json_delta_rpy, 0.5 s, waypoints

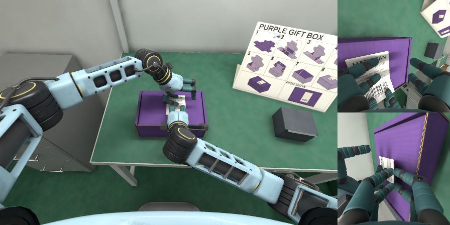R 447 -29 125, 79 -1 -62, -62 1 -79, 0, tips 19 -6 131, 19 6 131, -19 6 130, -19 -5 131. L 519 -64 129, 1 -57 -82, -3 -82 57, 58, tips 19 38 120, 19 -36 119, -19 -35 119, -19 38 120. Base. Head 0 57. Camera 123 0 640, 54 0 -84, 0 -100 0

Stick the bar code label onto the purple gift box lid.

{"right": {"position": {"x": -0.3, "y": 0.0, "z": 0.9}, "rotation": {"roll": 0.0, "pitch": -0.1, "yaw": 0.0}, "grip": 0.11, "thumb": {"thumb_x": 0.0, "thumb_y": -10.3, "thumb_z": 0.0}, "index": {"index_x": 0.0, "index_y": 6.4, "index_z": 2.3}, "middle": {"middle_x": 0.0, "middle_y": 3.6, "middle_z": 1.3}, "ring": {"ring_x": 0.0, "ring_y": -4.9, "ring_z": 0.0}}, "left": {"position": {"x": 0.2, "y": -0.6, "z": -2.4}, "rotation": {"roll": -0.3, "pitch": 0.0, "yaw": -0.1}, "grip": 0.56, "thumb": {"thumb_x": 0.0, "thumb_y": -0.1, "thumb_z": -0.3}, "index": {"index_x": 0.0, "index_y": -5.1, "index_z": 2.0}, "middle": {"middle_x": 0.0, "middle_y": -6.1, "middle_z": 2.0}, "ring": {"ring_x": 0.0, "ring_y": 0.4, "ring_z": -0.3}}}
